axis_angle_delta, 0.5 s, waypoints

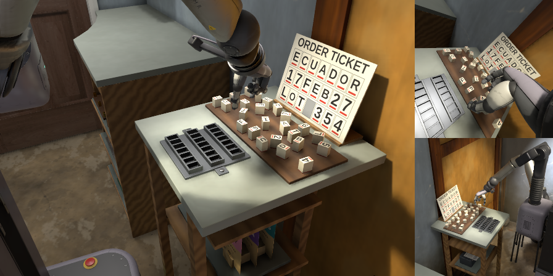R 501 -134 936, -9 19 -98, 88 47 1, 33, tips 13 7 105, 13 69 105, 5 36 63, -9 34 55. Base. Camera 210 -701 1261, 28 78 -55, 93 -36 -2

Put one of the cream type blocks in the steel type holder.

position: 3.9 2.3 -3.1; rotation: -0.01 0.01 -1.00 60.0; gripper: 1.2; thumb: 0.1 1.7 -0.1; index: 0.1 -1.7 -0.1; middle: 0.0 0.0 -0.1; ring: 0.1 0.0 -0.1
base: 0.0 0.0 0.0
